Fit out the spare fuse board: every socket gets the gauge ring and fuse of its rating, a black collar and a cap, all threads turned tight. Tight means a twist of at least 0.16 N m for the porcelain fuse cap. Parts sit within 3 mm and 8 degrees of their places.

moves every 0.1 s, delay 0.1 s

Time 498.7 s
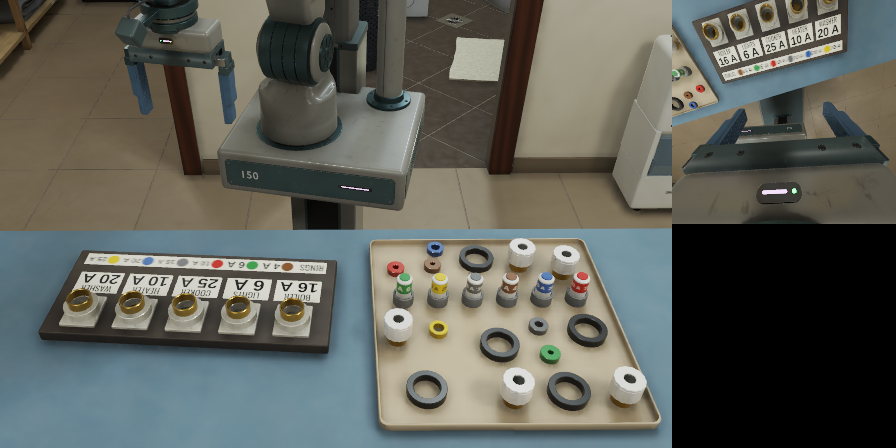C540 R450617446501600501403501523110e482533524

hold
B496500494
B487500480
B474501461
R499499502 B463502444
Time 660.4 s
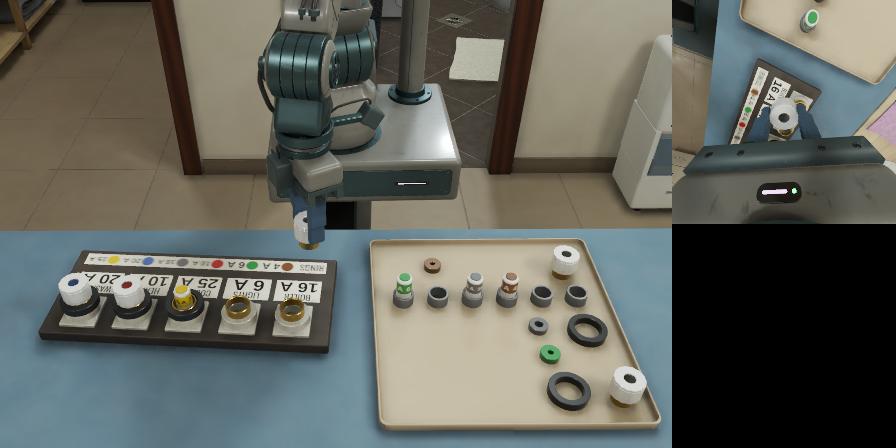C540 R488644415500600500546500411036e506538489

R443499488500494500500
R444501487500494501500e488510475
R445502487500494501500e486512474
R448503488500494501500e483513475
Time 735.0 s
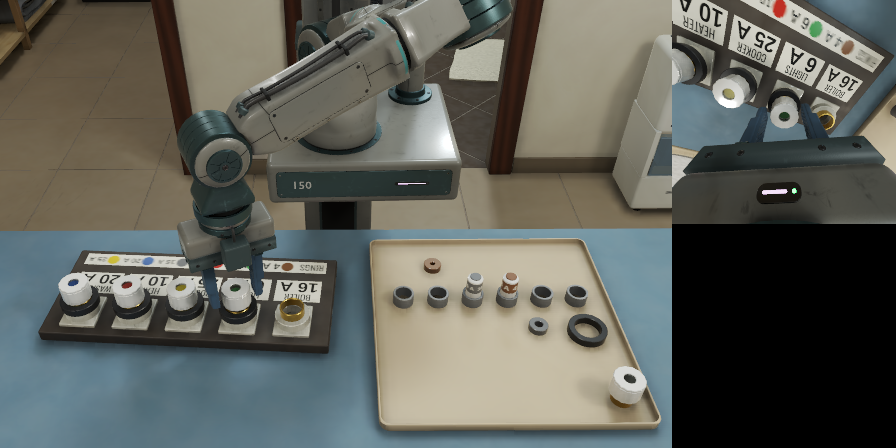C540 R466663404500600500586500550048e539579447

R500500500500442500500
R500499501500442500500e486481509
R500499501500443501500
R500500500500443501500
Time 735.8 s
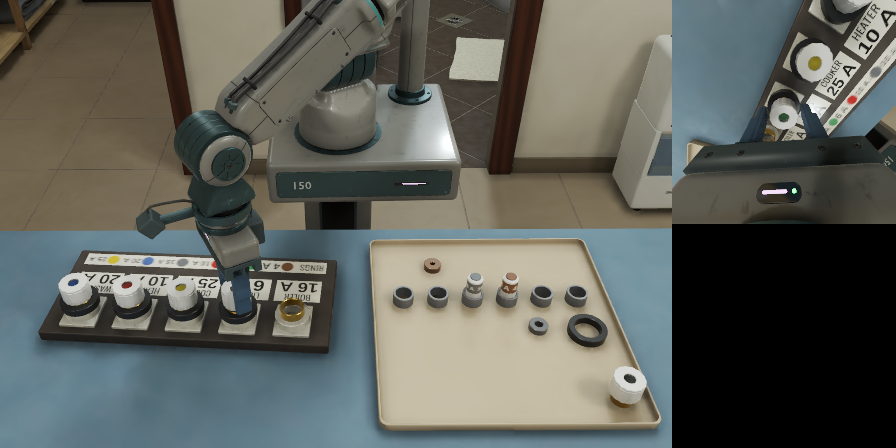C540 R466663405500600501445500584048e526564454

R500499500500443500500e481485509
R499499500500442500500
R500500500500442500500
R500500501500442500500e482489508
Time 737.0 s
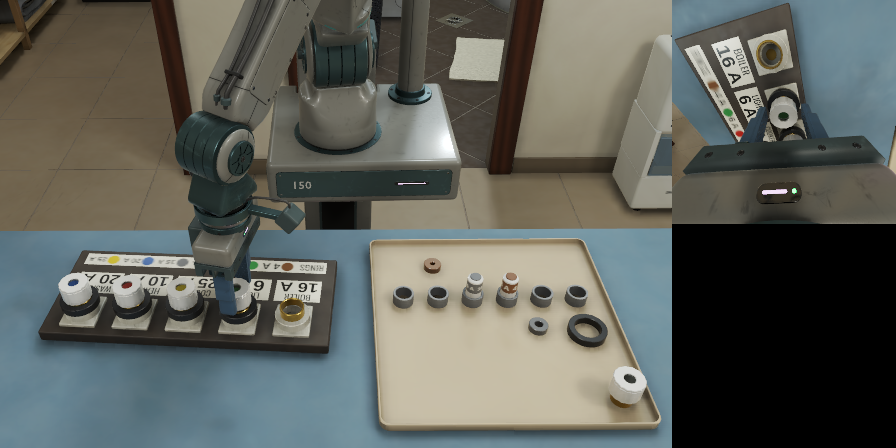C540 R466663405500600500487500401048e503550465

R500500500500442500500e486496505
R500499500500442500500
R500500500500446500500e481497507
R500500501500465500500
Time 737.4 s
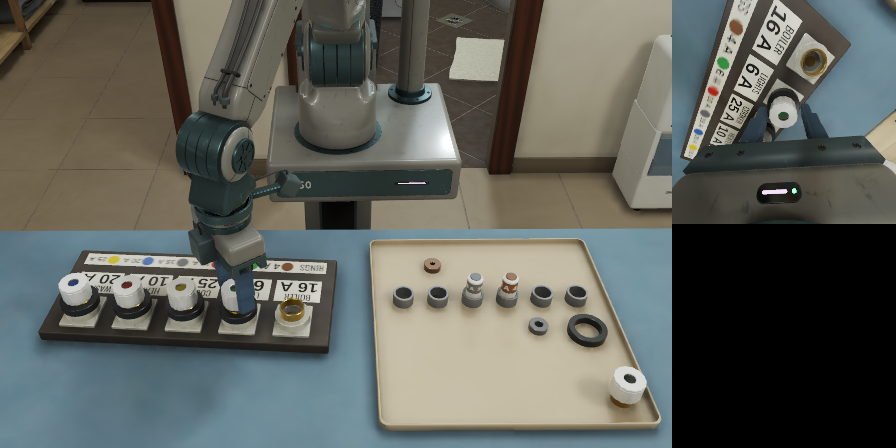C540 R467663405500600500563500423048e497549467

R499500500
hold
hold
hold
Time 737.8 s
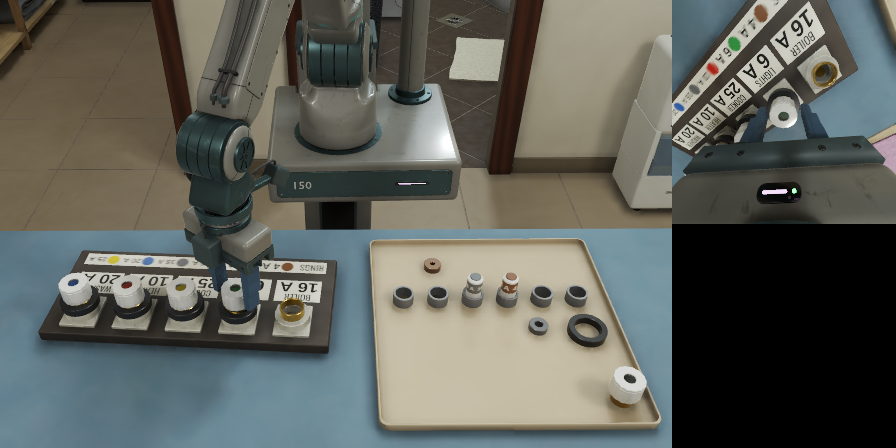C540 R466663405500600500578500438048e493548468

R500500500500500500492
hold
R500500500500500500492
R500500500500500500492
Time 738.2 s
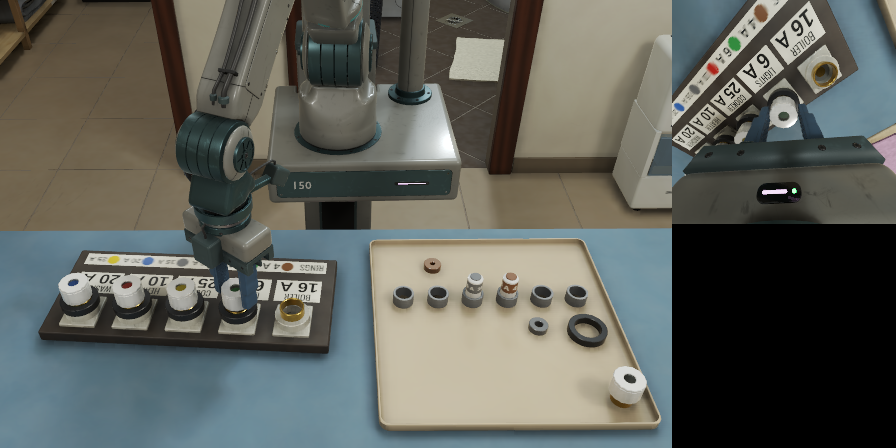C540 R466663405500600500578500438038e493548468

hold
hold
R500500500500512500492
R500500500500534500500
R500500500500551500500
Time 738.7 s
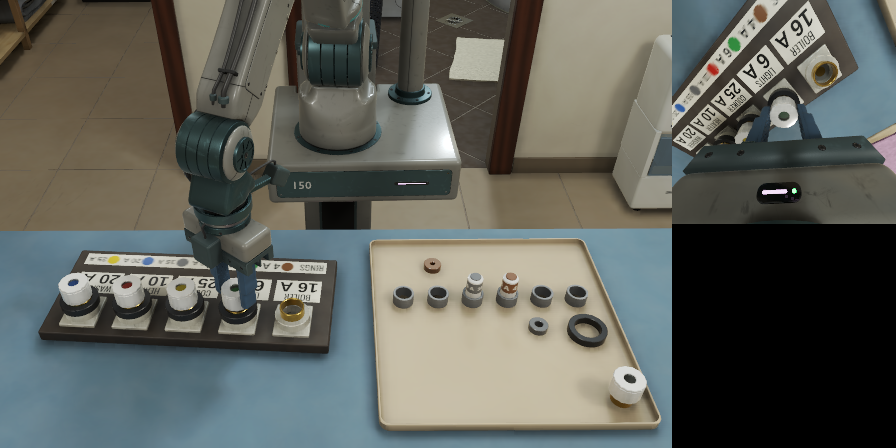C540 R466663405500600500575500434037e493548468

R500500500500556500500
R500500500500557500500
R500500500499557499500
R500500500499557499500e517504494
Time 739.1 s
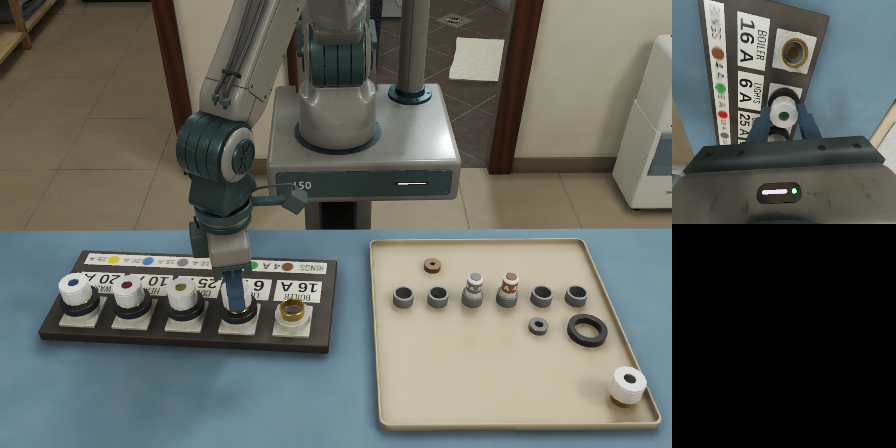C540 R466663405500600500510500400037e498549466

R500500499499557499500
R500500499500557500500
R500500499500558500500
R500500499499558500500e519507493
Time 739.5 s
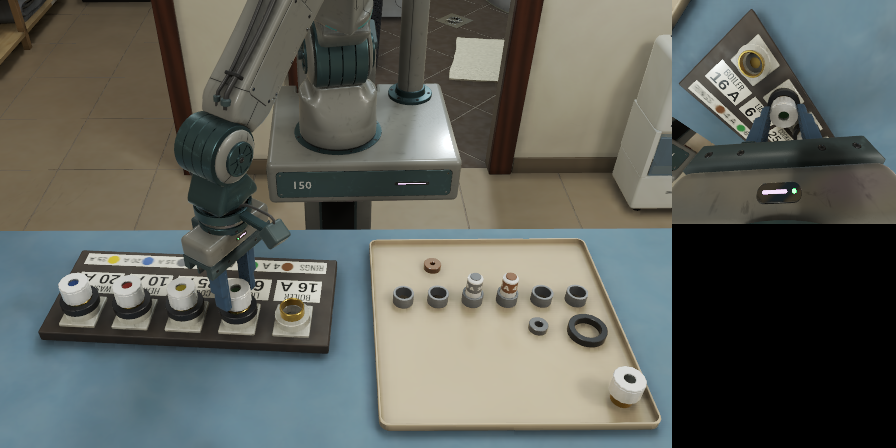C540 R466663405500600501435500424037e505551464

R500500499499557500500
R500500499499557500500
R500500499499557500500
R500500499499557500500e520511491
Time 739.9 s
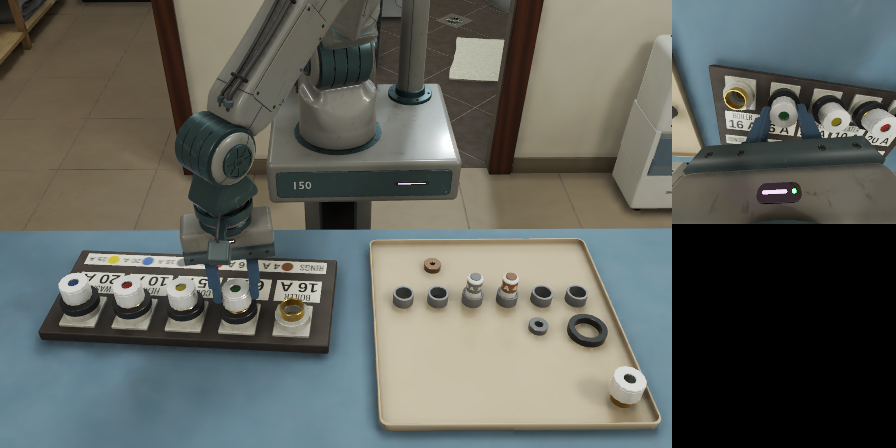C540 R466663405500600501400500495037e512554461

R500500499499557499500
R500500499499557499500
R499500499499557500500e520515490
R499500499499558500500
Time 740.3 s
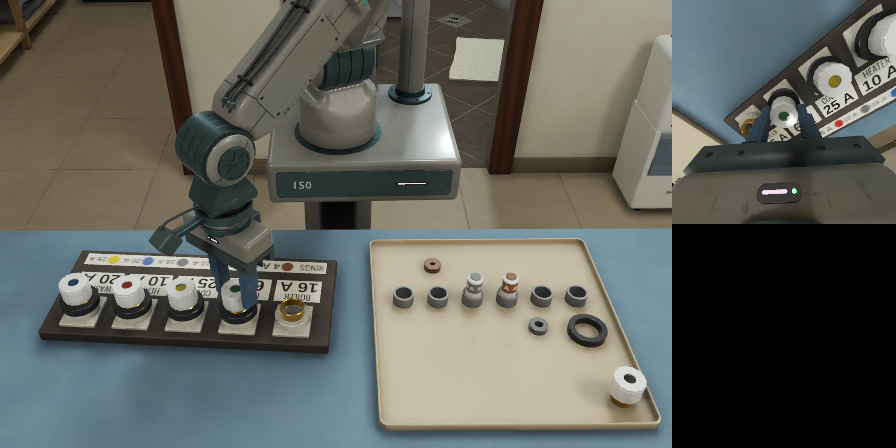C540 R466663405500600501427500568037e520559457

R499500499499558500500
R499500499499557500500e518517490
R499500499499557500500
R499500499499557500500
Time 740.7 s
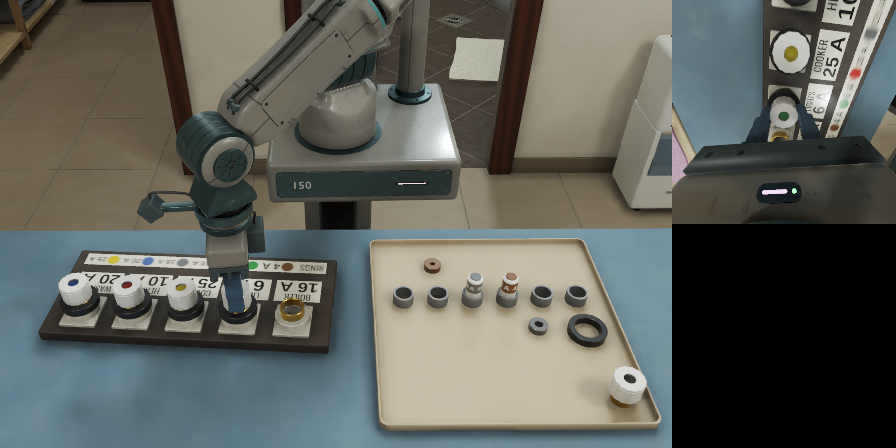C540 R466663405500600501499499600037e528565453

R499500499499558500500e516520491
R499500499499558500500
R499500499499557500500
R499500500500557500500e514521491
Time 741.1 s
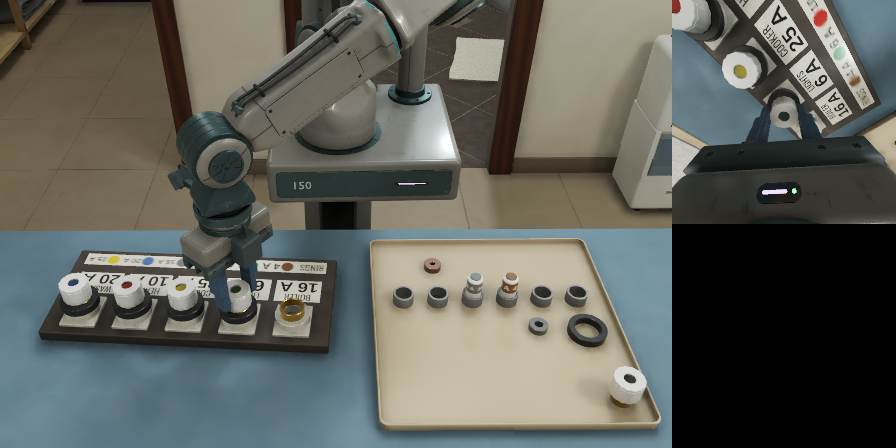C540 R466664405500600500572499570037e535573450

R499500500500557500500
R499500500500558500500
R499500500500558500500e511521492
R500500500500552500500
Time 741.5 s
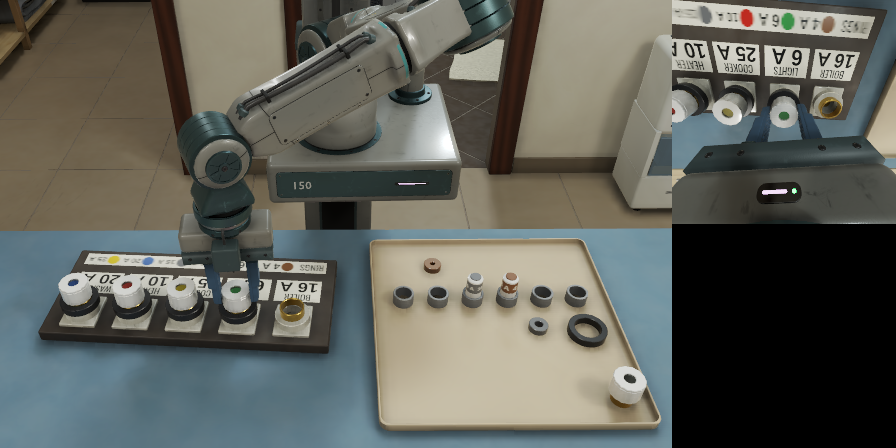C540 R466664405500600500600500497037e540581446

R500499500500542500500
R500499500500534500500
R500500500500531500500e505513496
R500500500500524500500
